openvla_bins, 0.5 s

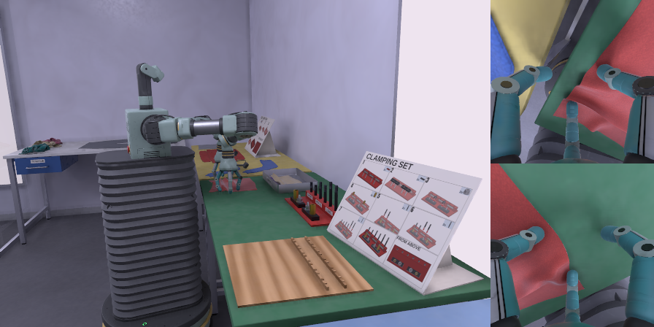R -75 122 1725, 4 100 9, -79 8 -60, 81, tips 0 -48 146, 42 24 146, -42 25 146. L -120 71 1977, 1 95 32, 93 10 -34, 63, tips 0 44 146, 33 -19 147, -32 -18 146. Base. Camera 486, -3 -98 -20

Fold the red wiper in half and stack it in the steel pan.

123 128 130 128 128 128 52 128 145 125 110 117 124 146 118 124 128 128 128 128 128 128 111 128 128 128 129 127 129 128 127 128 128 128 128
